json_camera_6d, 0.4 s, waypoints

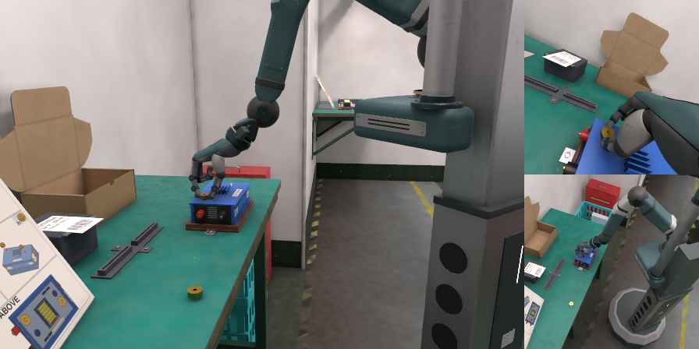R -137 44 991, -14 99 0, -93 -13 34, 8, tips 10 30 123, 17 62 125, 7 45 62. Base. Camera 376, -1 -97 -26
{"arm": {"position": [-0.137, 0.044, 0.991], "rotation": [-0.334, -0.042, -0.942, -0.933, -0.131, 0.337], "gripper": 0.008, "thumb": [0.010, 0.030, 0.123], "index": [0.017, 0.062, 0.125], "middle": [0.007, 0.045, 0.062]}, "base": [0.000, 0.000, 0.000]}

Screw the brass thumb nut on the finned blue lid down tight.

{"arm": {"position": [-0.136, 0.043, 0.992], "rotation": [-0.337, -0.043, -0.940, -0.931, -0.133, 0.340], "gripper": 0.014, "thumb": [0.010, 0.025, 0.123], "index": [0.017, 0.067, 0.125], "middle": [0.007, 0.045, 0.063]}, "base": [0.000, 0.000, 0.000]}
